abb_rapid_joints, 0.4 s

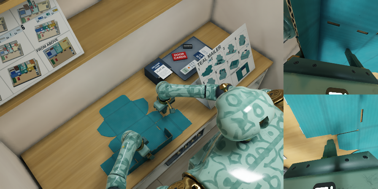R joints 46 15 -58 65 74 -101 74, 493 -141 12, 1 -2 -100, 6 100 -2, 0. L joints 46 31 -75 90 86 -77 -17, 393 90 18, -4 -32 -95, 100 -5 -3, 99. Torso joints 463. Base. Camera -65 446 1365, 44 -35 -83, -67 -74 -5
T_ROB_R: MoveAbsJ [46.1,15.3,-57.7,64.7,73.8,-101.0,73.8], vmax, fine, tool0;
T_ROB_R: g_MoveTo 0.0;
T_ROB_L: MoveAbsJ [46.3,31.4,-75.5,90.4,86.0,-77.4,-17.3], vmax, fine, tool0;
T_ROB_L: g_MoveTo 99.4;
Set_torso [463.2];
Set_base [0.0,0.0,0.0];

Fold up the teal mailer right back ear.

T_ROB_R: MoveAbsJ [46.2,13.9,-58.1,63.6,73.0,-100.6,74.2], vmax, fine, tool0;
T_ROB_L: MoveAbsJ [46.3,29.6,-75.8,86.0,88.9,-78.2,-19.5], vmax, fine, tool0;
T_ROB_L: g_MoveTo 100.0;
Set_torso [462.3];
Set_base [0.0,-0.1,0.0];
